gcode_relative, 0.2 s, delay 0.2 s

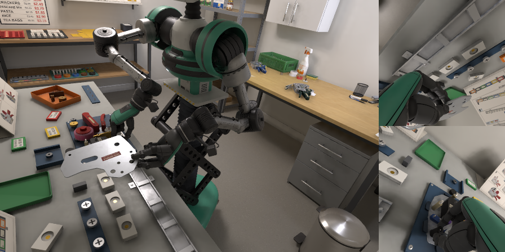R 384 119 34, 3 -2 -100, 98 -21 4, 2, tips 16 36 124, 16 61 126, 6 45 63, -10 43 56, -22 42 51. L 431 350 126, 98 -16 9, -6 19 98, 0, tips 14 -42 124, 24 -52 124, 6 -53 125, -10 -43 56, -22 -42 51. Base. Camera 632 815 537, -54 -67 -51, -81 58 10

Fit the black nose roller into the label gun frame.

T1 G91 G1 X0.1 Y0.1 Z3.1 A0.0 B0.0 C0.0 S6.4
T1 M100 (thumb) 0.4 -2.7 0.0
T1 M100 (index) -0.1 2.0 -0.7
